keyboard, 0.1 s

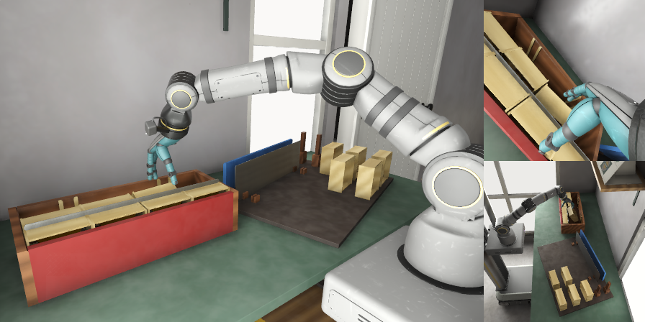R -177 263 696, 11 99 -12, -68 16 71, 81, tips 13 -10 103, 20 89 104, 6 89 105. Base. Camera 428, 1 30 95, 100 -2 0

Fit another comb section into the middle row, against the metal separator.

> f1 s1
